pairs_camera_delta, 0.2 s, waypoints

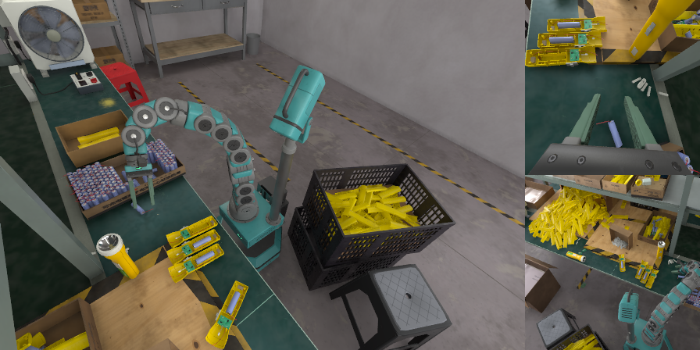R -417 99 850, 5 98 19, -86 14 -49, 44. Camera 829, 9 -69 -72

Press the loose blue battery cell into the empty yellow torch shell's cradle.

position x=-43 y=+4 z=+33 rotation rx=+4.1 ry=+4.9 rz=-1.8
